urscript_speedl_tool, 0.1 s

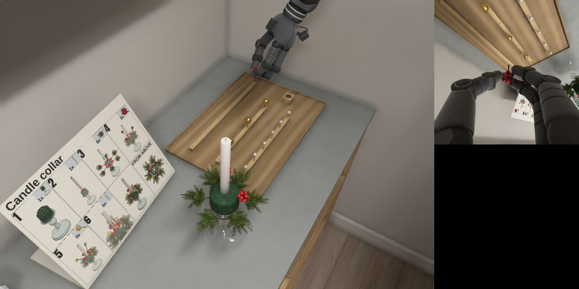R 120 634 909, -45 89 -5, 18 4 -98, 15, tips 0 -19 176, 15 19 178, -15 17 177. Base. Camera 898, 0 73 68, 100 0 0

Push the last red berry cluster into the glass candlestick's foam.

speedl(in_tool([-0.188, 0.109, -0.185, -0.02, 0.02, -0.01]), a=5)
rq_move(255)
set_thumb([0.000, 0.000, 0.000])
set_index([0.000, 0.000, 0.000])
set_middle([0.000, 0.000, 0.000])
set_base([0.000, 0.000, 0.00])
